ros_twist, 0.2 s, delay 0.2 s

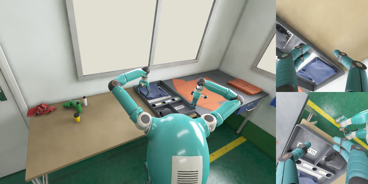R 371 -241 953, -1 0 -100, -89 46 1, 59, tips 0 -39 145, 12 37 147, -12 38 147. L 488 201 984, 7 0 -100, 41 91 3, 64, tips 0 41 145, 12 -40 147, -12 -40 147. Base. Camera -615 366 1727, 83 -9 -55, -5 -100 8

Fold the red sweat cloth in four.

right_twist: {linear: {x: 0.000, y: 0.000, z: 0.000}, angular: {x: 0.00, y: 0.00, z: 0.00}}
right_gripper: {position: 0.060}
right_thumb: {thumb_x: 0.000, thumb_y: 0.000, thumb_z: 0.000}
right_index: {index_x: 0.000, index_y: 0.000, index_z: 0.000}
right_middle: {middle_x: 0.000, middle_y: 0.000, middle_z: 0.000}
left_twist: {linear: {x: 0.111, y: 0.162, z: 0.001}, angular: {x: -0.01, y: -0.10, z: 0.51}}
left_gripper: {position: 0.066}
left_thumb: {thumb_x: 0.000, thumb_y: -0.006, thumb_z: 0.001}
left_index: {index_x: 0.000, index_y: 0.000, index_z: 0.000}
left_middle: {middle_x: 0.000, middle_y: 0.005, middle_z: 0.001}
cmd_vel: {linear: {x: 0.000, y: 0.000}, angular: {z: 0.00}}
